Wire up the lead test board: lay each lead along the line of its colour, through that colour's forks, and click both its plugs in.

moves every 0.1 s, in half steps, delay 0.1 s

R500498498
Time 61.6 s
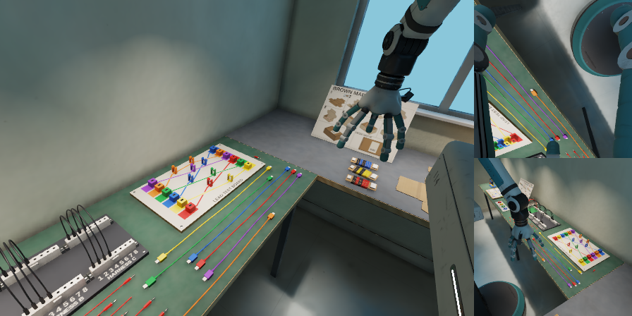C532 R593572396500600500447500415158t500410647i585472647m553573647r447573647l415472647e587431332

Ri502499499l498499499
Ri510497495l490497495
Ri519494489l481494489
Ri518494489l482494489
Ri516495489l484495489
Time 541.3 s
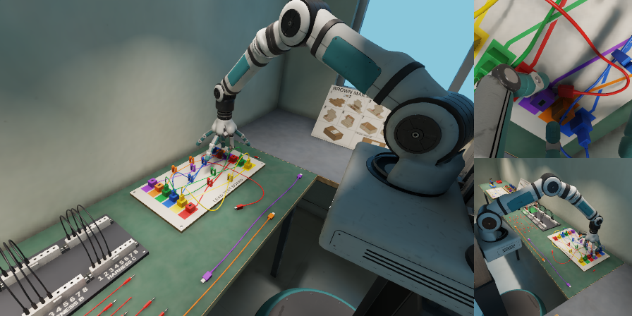C532 R492632471502600495435505576110t500480646i611464629m569594630r470542647l390464630e539505411

hold
R502510498
R502522496
R502520498
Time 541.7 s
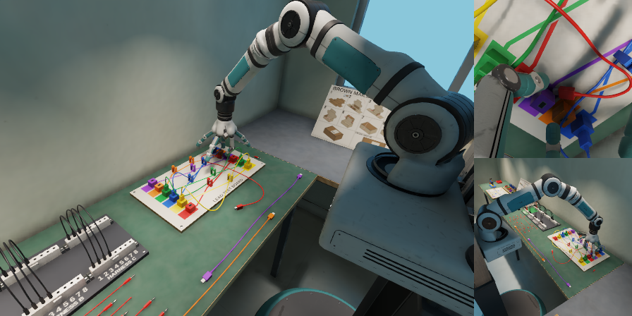C532 R492634470502600495435505576111t500480646i611464629m569594630r469543647l390464630e538505411

R500510500
R493502505
R487498509
R483498512
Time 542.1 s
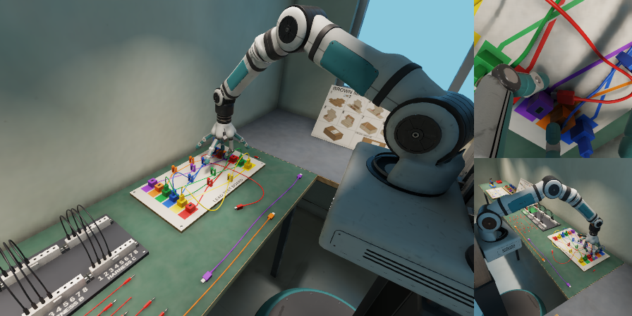C532 R491636471502600495435505576111t500480646i611464629m569594630r469543647l390464630e538508412

R480498514
R480498514
R483498510
R486498501
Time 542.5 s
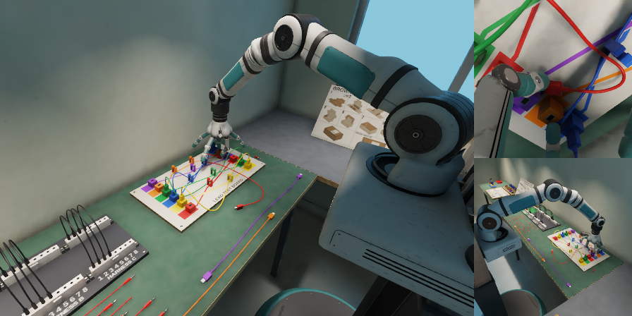C532 R486637474502600495435505576111t500480646i611464629m569594630r469543647l390464630e536513413

R487498493
hold
hold
hold
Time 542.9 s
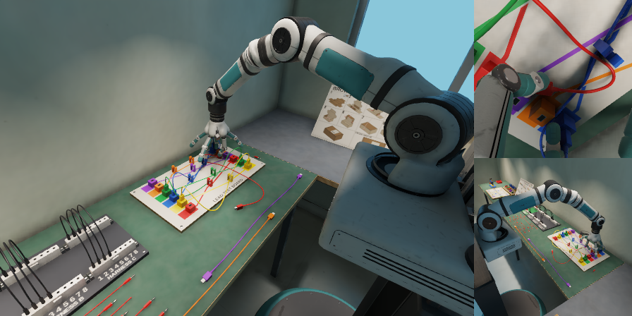C532 R484637474502600495435505576111t500480646i611464629m569594630r469543647l390464630e535514412

R503488492502492500500
R505480486504482502500
R510482481506474505500
R514492479506470503500
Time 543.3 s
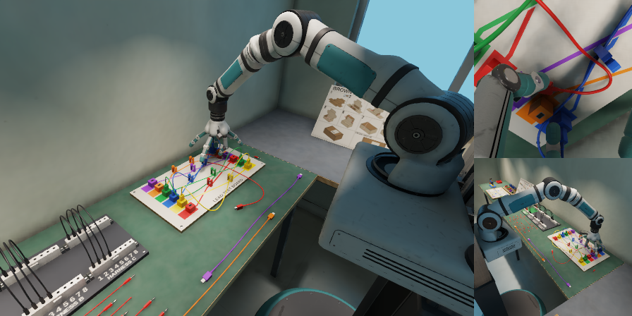C532 R485634472501600497428503570111t500480646i611464629m569594630r469543647l390464630e535510411

R509496487504480500500
R503498494
hold
hold
